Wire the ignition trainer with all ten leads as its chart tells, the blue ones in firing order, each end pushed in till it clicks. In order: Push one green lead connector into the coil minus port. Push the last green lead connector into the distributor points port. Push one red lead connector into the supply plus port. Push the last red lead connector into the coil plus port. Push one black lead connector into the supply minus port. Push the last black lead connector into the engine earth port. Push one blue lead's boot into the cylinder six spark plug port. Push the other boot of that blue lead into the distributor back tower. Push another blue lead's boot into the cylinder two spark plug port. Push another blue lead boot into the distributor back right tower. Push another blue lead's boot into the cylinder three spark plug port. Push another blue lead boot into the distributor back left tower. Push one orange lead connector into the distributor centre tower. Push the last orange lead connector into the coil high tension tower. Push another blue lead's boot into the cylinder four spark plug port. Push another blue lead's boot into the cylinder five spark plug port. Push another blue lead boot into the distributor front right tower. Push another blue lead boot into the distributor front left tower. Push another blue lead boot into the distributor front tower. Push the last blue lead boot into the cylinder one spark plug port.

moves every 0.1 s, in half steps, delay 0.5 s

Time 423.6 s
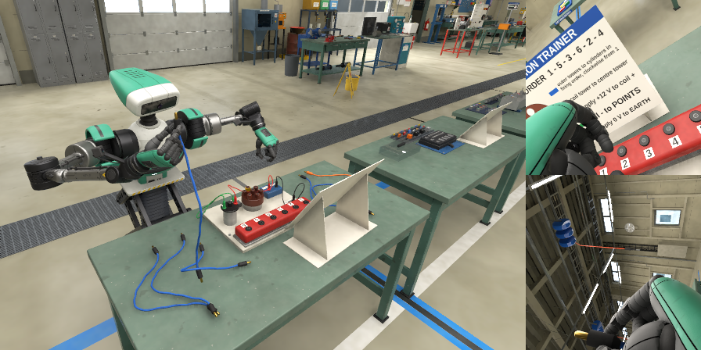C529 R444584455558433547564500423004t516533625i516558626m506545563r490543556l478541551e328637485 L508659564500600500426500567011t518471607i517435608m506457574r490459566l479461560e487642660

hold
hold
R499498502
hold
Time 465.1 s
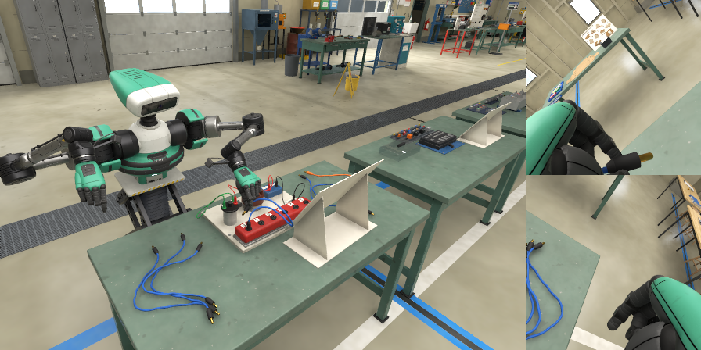C529 R380650459500600501551500414015t515526624i515568625m507543574r490540566l478539560e294641497 L494671501523594476456532584003t515466624i516440625m507456563r490457556l478458550e494637616

L510504587504542473500
L510506582501542474500
L512506578501542474500
L512506574502542472500
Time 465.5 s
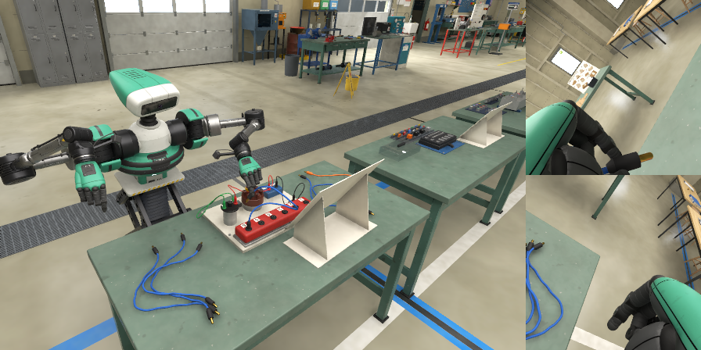C529 R380650459500600501551500414015t515526624i515568625m507543574r490540566l478539560e294641497 L497670521533588467494537593003t516466624i516440625m507456563r490457556l478458550e492642646

L509508570502544472500
L509512566502544472500
L510514562502544472500e467524533
L510518558502544472500e473524525
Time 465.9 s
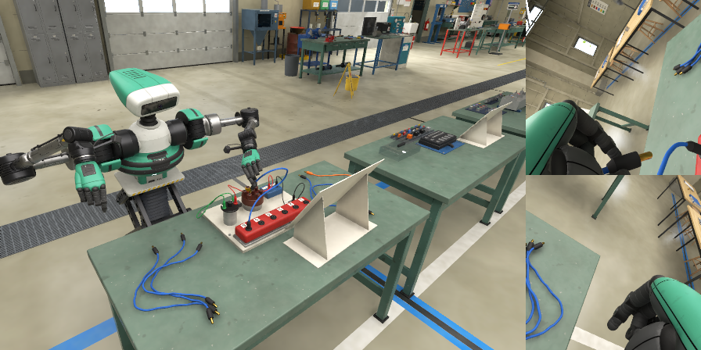C529 R380650459500600501551500414015t515526624i515568625m507543574r490540566l478539560e294641497 L498670539539581457529534590003t516466624i516440625m507456563r490457556l478458550e484648666

L509522555502544472500e478524518
L508528553502544472500e482518514
L509540551501542474500e486512511
L510552540502532481500
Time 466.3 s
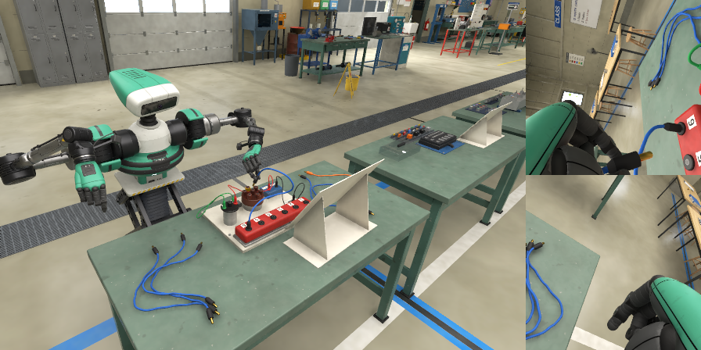C529 R380650459500600501551500414015t515526624i515568625m507543574r490540566l478539560e294641497 L500672553540573445561523576003t516466624i516440625m507456563r490457556l478458550e475652677

L506560529502520490500
L503552517
L501540507501502498500
L501520503t501479492m500499500
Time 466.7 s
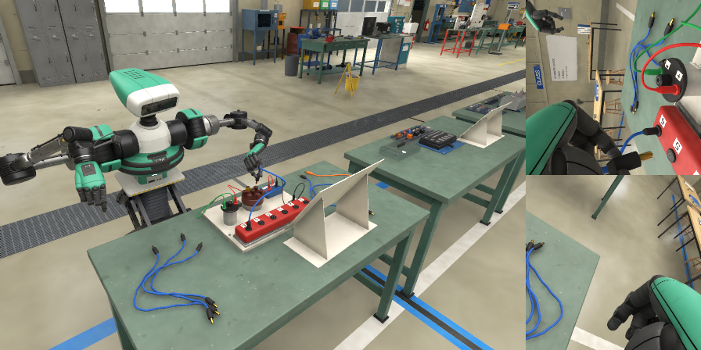C529 R380650459500600501551500414015t515526624i515568625m507543574r490540566l478539560e294641497 L501677564535566433585507552003t516466624i516440625m507456563r490457556l478458550e471657681

L502506501
hold
hold
hold
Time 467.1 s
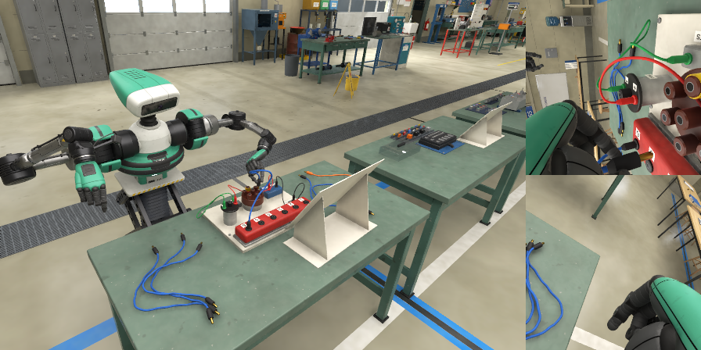C529 R380650459500600501551500414015t515526624i515568625m507543574r490540566l478539560e294641497 L502688569531564430591501541003t516466624i516440625m507456563r490457556l478458550e469657682

hold
hold
hold
hold
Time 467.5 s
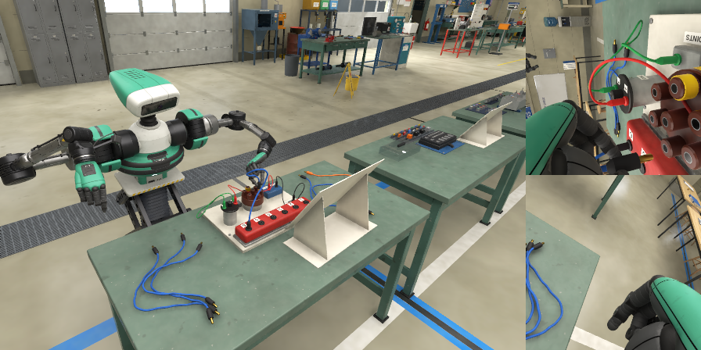C529 R380650459500600501551500414015t515526624i515568625m507543574r490540566l478539560e294641497 L502690570531564430591500541003t514465624i516440625m507455563r490457556l478458550e469657682

L496502503499500502500
L496506505498500504500
L497508505498500504500t505479492
L498508504498500504500
L496508503
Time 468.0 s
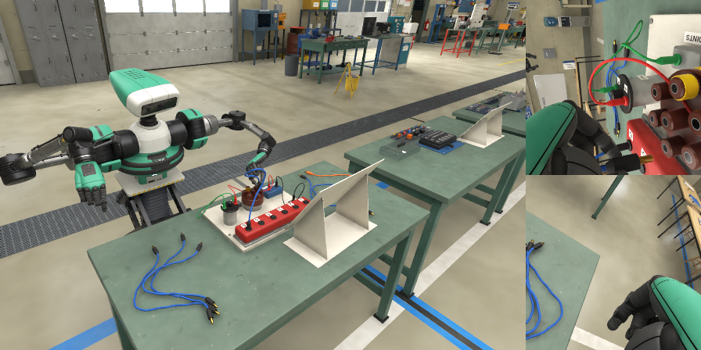C529 R380650459500600501551500414015t515526624i515568625m507543574r490540566l478539560e294641497 L502690570531564430591500541003t514465624i516440625m507455563r490457556l478458550e469657682

L498508504499500502500
L498508504
L499508502
L500506500
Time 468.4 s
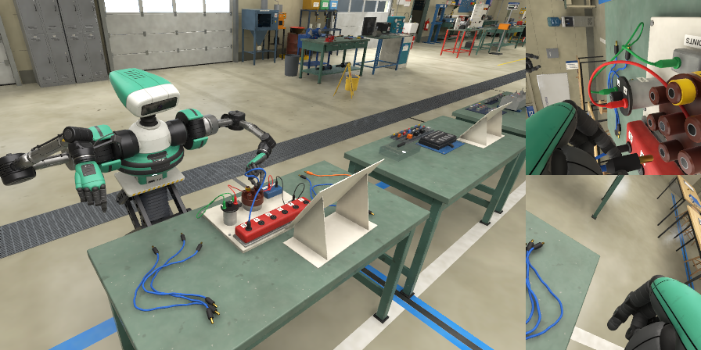C529 R380650459500600501551500414015t515526624i515568625m507543574r490540566l478539560e294641497 L501692570530564429591503541003t515465624i516440625m507455563r490457556l478458550e468658683

L500506500
L500506500
L500504500
L500504500
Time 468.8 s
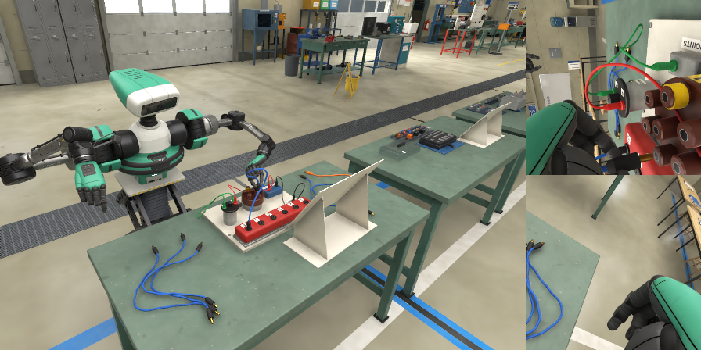C529 R380650459500600501551500414015t515526624i515568625m507543574r490540566l478539560e294641497 L501693571529564429591504541003t515465624i516440625m507455563r490457556l478458550e468658683

L499504502
hold
L501502503
L501504503
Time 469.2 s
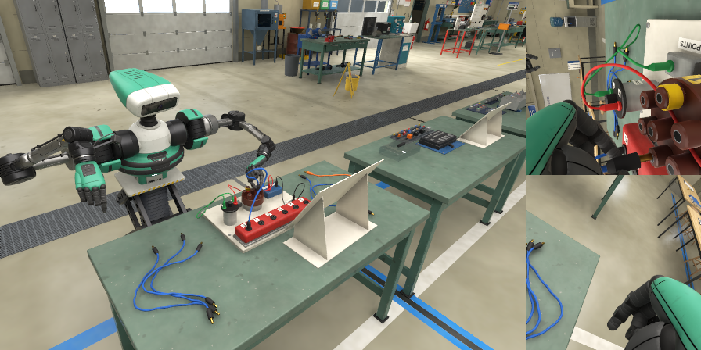C529 R380650459500600501551500414015t515526624i515568625m507543574r490540566l478539560e294641497 L501695571529564429591504541003t515465624i516440625m507455563r490457556l478458550e468658683

L501506503
L500506500
L502508501
L502510501
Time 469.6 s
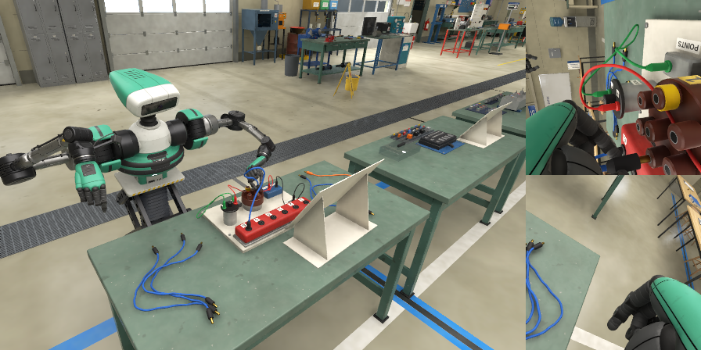C529 R380650459500600501551500414015t515526624i515568625m507543574r490540566l478539560e294641497 L501695571529564429591504541003t515465624i516440625m507455563r490457556l478458550e468658683

L502510501
hold
hold
hold
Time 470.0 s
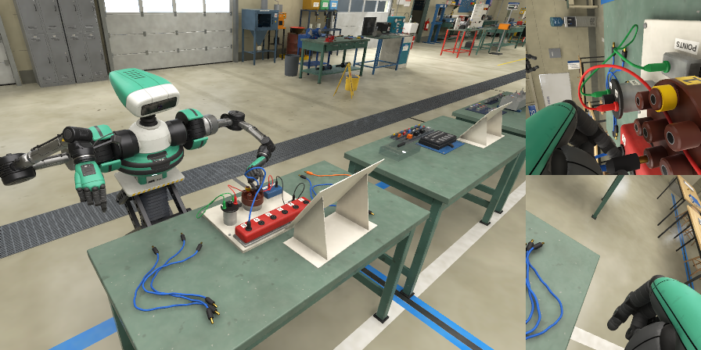C529 R380650459500600501551500414015t515526624i515568625m507543574r490540566l478539560e294641497 L501696571529564429591504541003t514465624i516440625m507455563r490457556l478458550e467658683

hold
L500504500499504502500t506469486i506529486l500501501
L502506501499510502500t507465483i507533483
L504508502500514500500t507464482i507534482
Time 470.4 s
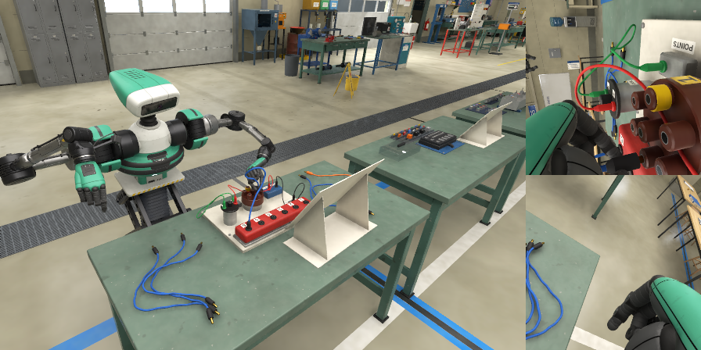C529 R380650459500600501551500414015t515526624i515568625m507543574r490540566l478539560e294642497 L501697571529564429591504541003t515465624i516440625m507455563r490457556l478458550e468658683

L504508502502516501500l501500500
L503510499502518501500i507534481
L503510499500518500500
L504512500500516500500
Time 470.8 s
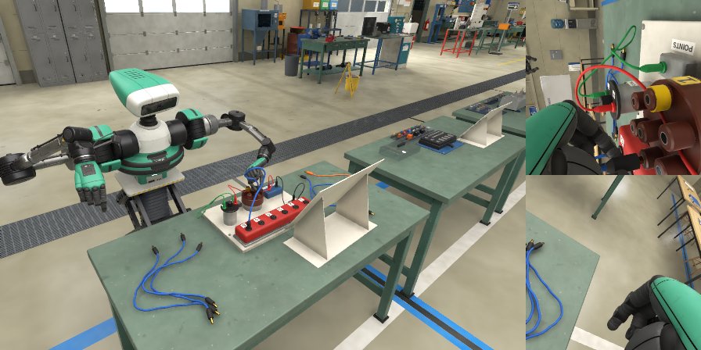C529 R380650459500600501551500414015t515526624i515568625m507543574r490540566l478539560e294641497 L501697571526564427593505538002t514465624i516440625m507455563r490457556l478459551e468658683

L504514500502516501500
L504514500503516499500
L504516500503516499500
L504518500502518501500
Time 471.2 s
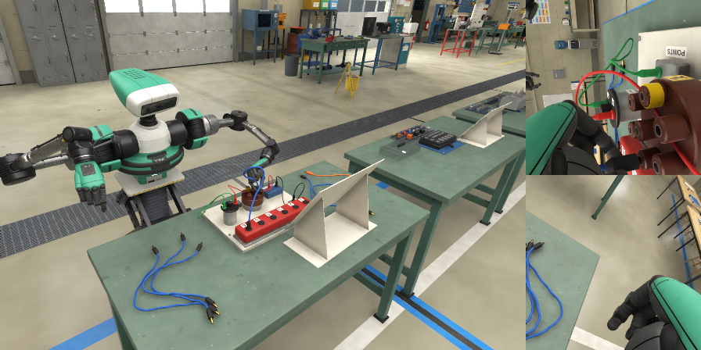C529 R380650459500600501551500414015t515526624i515568625m507543574r490540566l478539560e294641497 L501698571517563425596504526002t514464624i516440625m507455563r490457556l478459551e472656680

L504518500502518501500
L505516498502512501500t510465482i507534482
L503516499
L503518499
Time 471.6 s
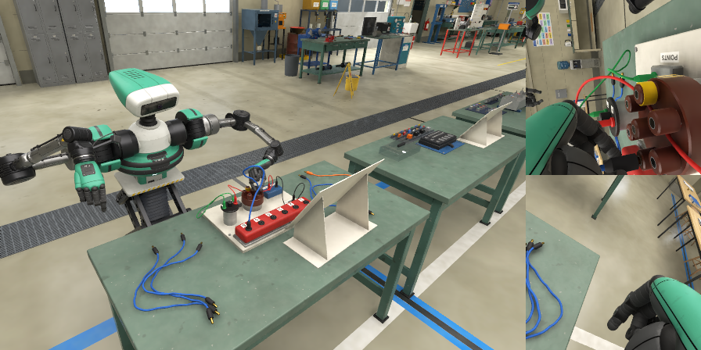C529 R380650460501600501551500414015t515526624i515568625m507543574r490540566l478539560e294641497 L501698571510563423599504516002t513464624i516440625m507455563r490457556l478458551e475655677

L503520499
Lt506465482i507534481
L503520499
hold
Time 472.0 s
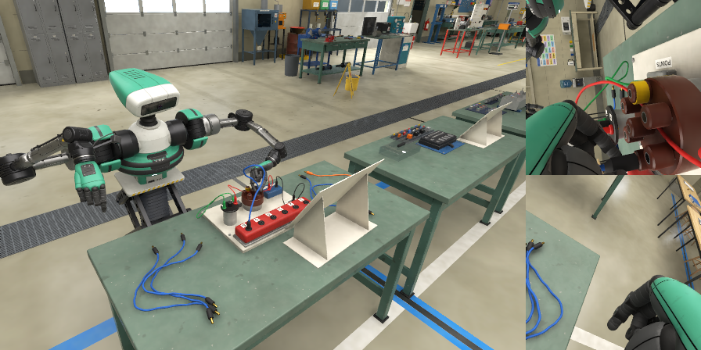C529 R380650460501600501551500414015t515526624i515568625m507543574r490540566l478539560e294641497 L501699571502563423600505506002t513464624i516440625m507455563r490457556l478458551e479653673

hold
Rt500499500i500501500 L503510499t505475489i505526488
R507502499502498501500 L502498501t501492498i501508498
R514512504506484501500 L501482516t500501500i500499500
R524528511513472501500 L503462532t499501500i500499500
R535546519518464500500 L499430544t499501499i500499499e472520527
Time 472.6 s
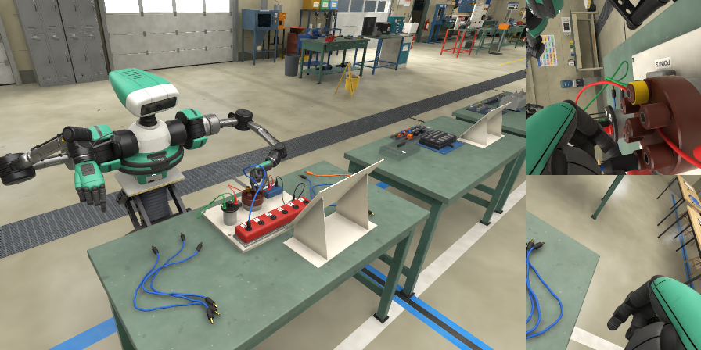C529 R380650460501600500551500414015t515526624i515568625m507543574r490540566l478539560e294641497 L502700572502563423600505506002t512464624i516440625m507455563r490457556l478458551e479653673

R547562527521460499500 L497408545t500506500i499496500m500500502r500501502l500501501
R553570529522460495500 L498398532500498500500t502508500i500494500m500502504r500502504l500501503
R555574528523464493500 L500396520503494504500t502507501m500502508r500504505
R556576526522466491500 L499394511504486506500i500498500m500501504r500502506l501501505
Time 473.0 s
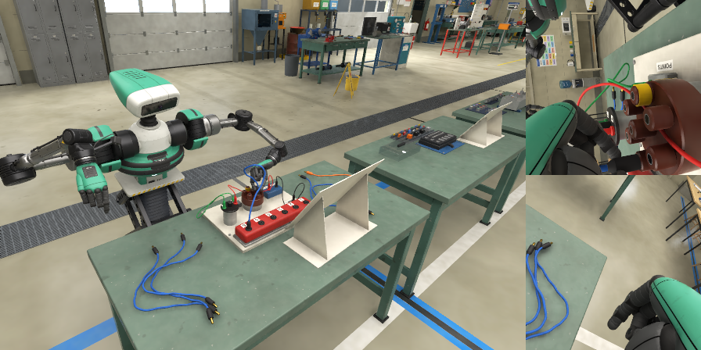C529 R383653460499600505560505420016t515525624i515569625m507544574r490540566l478539560e294642497 L502696574502564423600505506003t512465624i516439625m507455563r490457556l478458551e477654675

R555574528523468489500 L498396504506478511500t501502500m500500502r500500504
R556574531524470487500 L496406498506468516500t501501500m500500502r500499503l500500503
R556576531523474484500 L499420493507462519500r500500502l500500502
R557578529524478482500 L502442486508458521500r500500502l500500502
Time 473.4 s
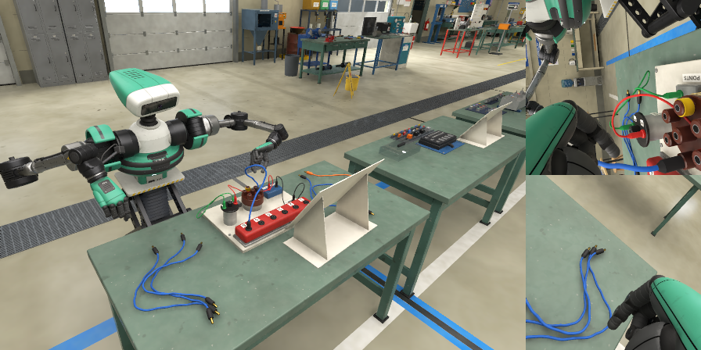C529 R394668467498598521580514442016t515525624i515569625m507544574r490540566l478539560e298644494 L502675582503564423599505509012t514472624i515434625m507456567r490459559l478460553e473657679

R557578529525480481500 L502464481508456521500m499500502r500500502e498506499
R559580530525484481500 L501480478508454521500m499500502
R560580533522488482500e541536488 L501488478508454521500m500500502l501501501
R561578535521492483500e545536490 L504494478508454521500m500499502
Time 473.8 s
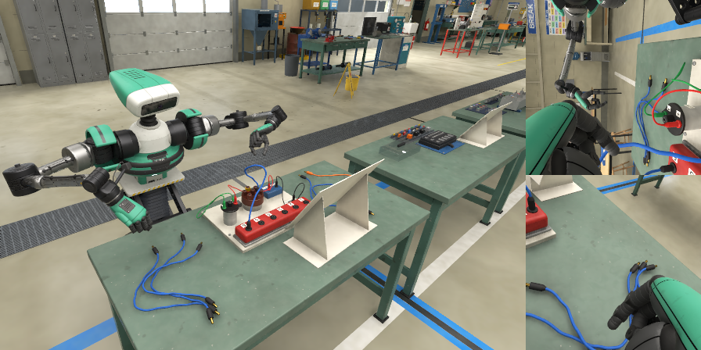C529 R406684474500593537592515464016t515525624i515569625m507544574r490540566l478539560e304649491 L502655582513569429594515531014t514474624i515433625m507457571r490459564l478460557e472656679

R564572539518496484500 L504498478508454521500
R567568545514498489500 L503500479508454521500
R570558548511500492500 L505500480508456521500
R565546546 L505498480508456521500
